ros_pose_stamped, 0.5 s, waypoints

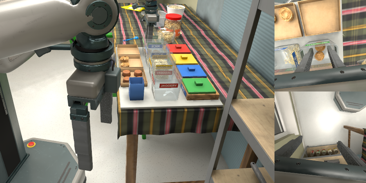R 547 -441 245, 0 0 -100, 0 100 0, 128. L 532 537 82, 0 0 -100, -27 96 0, 51. Base. Camera 682 -825 607, -12 84 -52, 98 17 4
right_pose: {position: {x: 0.5472, y: -0.4409, z: 0.2454}, orientation: {x: 0.000, y: -1.000, z: 0.000, w: 0.001}}
right_gripper: {position: 0.1280}
left_pose: {position: {x: 0.5317, y: 0.5375, z: 0.0818}, orientation: {x: 0.136, y: -0.991, z: -0.001, w: 0.001}}
left_gripper: {position: 0.0511}
base: {forward: 0.0000, left: 0.0000, turn_left: 0.000}

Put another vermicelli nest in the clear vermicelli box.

right_pose: {position: {x: 0.5471, y: -0.4416, z: 0.2453}, orientation: {x: 0.000, y: -1.000, z: 0.000, w: 0.000}}
left_pose: {position: {x: 0.4935, y: 0.4713, z: 0.1479}, orientation: {x: 0.136, y: -0.991, z: -0.002, w: -0.001}}
base: {forward: -0.0001, left: 0.0004, turn_left: 0.000}
